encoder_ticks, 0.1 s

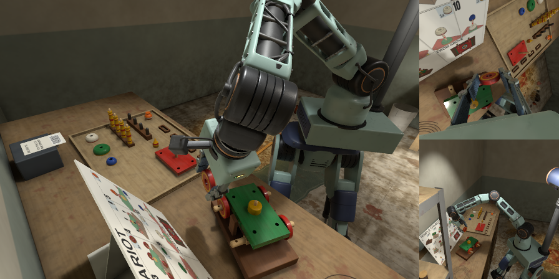R joints -113 -56 -122 80 -64 94 55, 400 -392 173, -40 -24 -88, -74 -48 47, 54. Torso joints 349. Base. Camera 769 -350 535, -82 -9 -56, -14 99 4
762,1415,665,2955,1320,3121,2670,54,349,0,0,2048

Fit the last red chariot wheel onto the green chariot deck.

637,1363,629,2837,1307,3193,2704,44,349,0,0,2048
